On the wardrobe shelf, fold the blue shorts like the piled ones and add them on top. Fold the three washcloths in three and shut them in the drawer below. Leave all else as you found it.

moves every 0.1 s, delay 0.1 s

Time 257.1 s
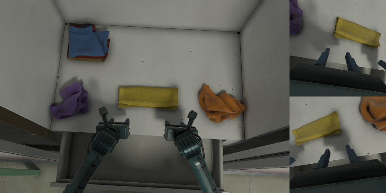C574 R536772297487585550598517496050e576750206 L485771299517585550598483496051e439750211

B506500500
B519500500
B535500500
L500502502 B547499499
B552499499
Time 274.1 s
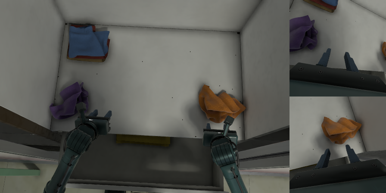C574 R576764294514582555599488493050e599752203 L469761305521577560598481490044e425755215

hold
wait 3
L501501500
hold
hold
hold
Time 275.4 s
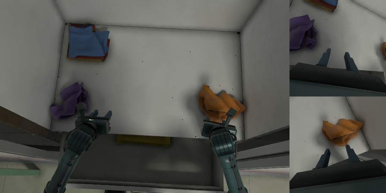C574 R574763300513586550597499477050e593754210 L469761305522577560598481490044e425755215

R496498517497514510500
R496499517497514510500
R497499517497514509500
R497499517497515509500
R498499516497515509500
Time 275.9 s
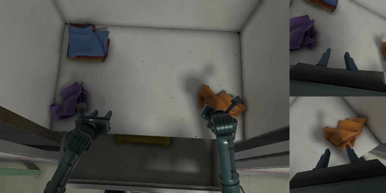C574 R572762309509590542587513453050e583754223 L469761305522577560598481490044e425755215

R497499515498514509500
R498500515498514509500
R498500515497514510500
R499500515497514509500
R499501514496514507500
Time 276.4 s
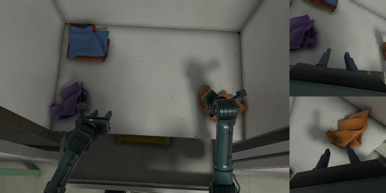C574 R571761317502594535568524431050e575751233 L469761305522577560598481490044e425755215

R499501514495514505500
R500502514494514504500
R499503514494514504500
R500504513495514504500
R500505512495513505500
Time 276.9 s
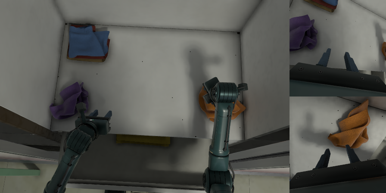C574 R571763325501597525546522414050e569746243 L469761305522577560598481490044e425755215

R500506512494513505500
R500507513494513504500
R499508513495514504500
R500508512495514504500
R500509511495513504500
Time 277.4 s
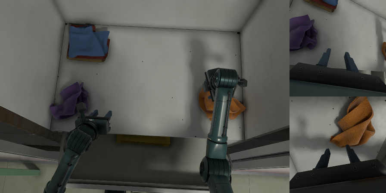C574 R571766332497599515521515403050e566739252 L469761305522577560598481490044e425755215

R500510511494513504500
R500510511494514504500
R500509510495513504500
R500506506497508503500
hold
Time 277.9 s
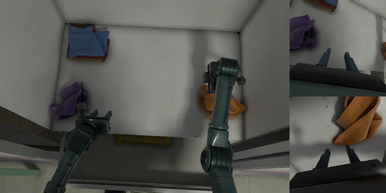C574 R571771337492599506497505400050e565730260 L469761305522577560598481490044e425755215

hold
hold
R501507500499500500500
R501513500497500499500
R502516501496500499500
R502515501497500499500
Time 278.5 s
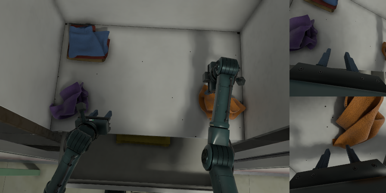C574 R572774337492600503496503400050e566729261 L469761305522577560598481490044e425755215

R502516500497500500500
R502516500497500500497
R502516501497500500500
R502515500497500499494
R501509498
